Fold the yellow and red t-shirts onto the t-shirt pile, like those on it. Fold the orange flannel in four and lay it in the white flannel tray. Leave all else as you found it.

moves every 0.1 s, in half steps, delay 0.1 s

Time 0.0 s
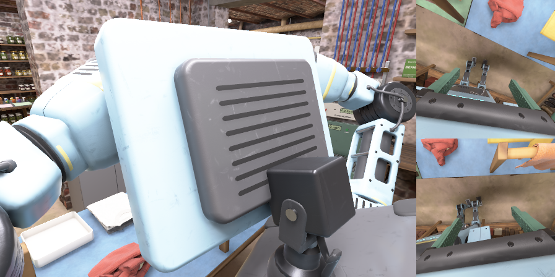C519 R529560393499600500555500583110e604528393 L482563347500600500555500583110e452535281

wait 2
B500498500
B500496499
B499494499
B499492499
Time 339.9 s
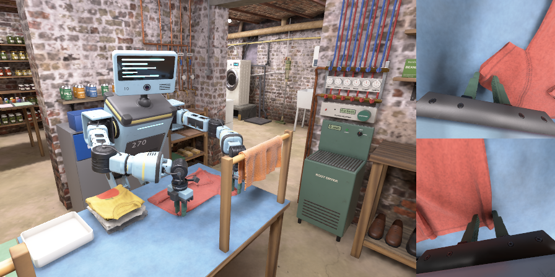C519 R469665474500600500577501436029e393599476 L534664521500600500422500563028e512600594

R496504502 L498502503
R497504500500500500495 L498502503500500500496
R496504502 L496504502
R496504502500500500495 L496504502500500500494
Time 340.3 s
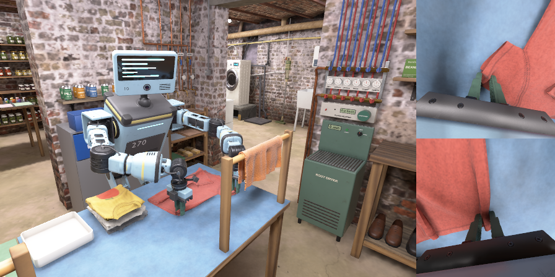C519 R469665475500600500577500436018e392599476 L534664522500600499422500563018e512600595

R496504502
R497504500500502500496 L498502503500500500497
R496504502 L496502505
R496504502500500500497 L498504503502500501497
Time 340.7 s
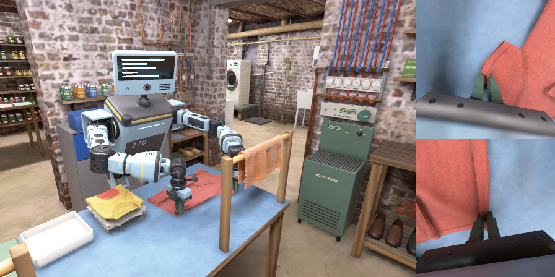C519 R468665475500600500577500436009e392599475 L533664522500600499422501563010e513600596

R496504502e498494499 L496504502
R496504502 L496502502
R496504502 L498504503
R496504502 L498504503
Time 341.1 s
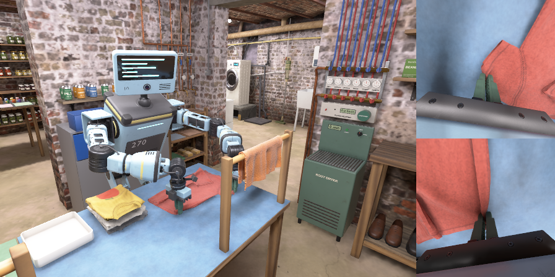C519 R467665476500600500577500436005e391598475 L532664523500600500422500563005e513600597

R496504502
hold
hold
R500500500500500500500 L496488502498500499500
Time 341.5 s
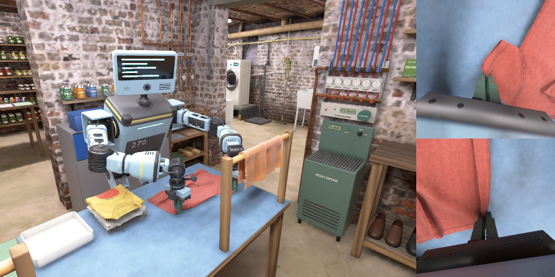C519 R467665476500600500577500436005e391598475 L532664523500600500422500563005e513600597

R497496500498500499500 L495472503497498498500
R497490500495498496500 L493454505495498496495e515468522
R497484500495498493500 L487444510497498495500
R496482502495498493500 L480438515495498493500
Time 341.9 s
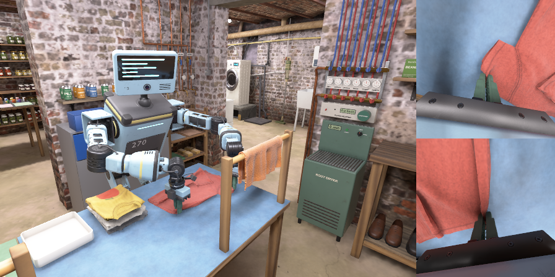C519 R467664476502600498577498436005e389598474 L531659524502600498422503562004e516596600

R495484503495498493500 L476442517494498495500
R495488503494500495500 L473448522494500495500
R493490505494500495500 L466454527494500495500
R492492507495500493500 L461460530495500496500
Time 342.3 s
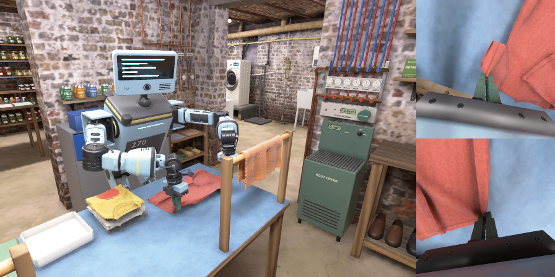C519 R465660477507600493577491437005e385596472 L525645528507599493422510561003e521588611

R491492508495500493500 L457466532495500496500e513478538
R492492507494500495500 L453474534495500496500e511480537
R492494507494500495500 L451480536497500495500e508482532
R489496507495500493500 L451484536495500493500
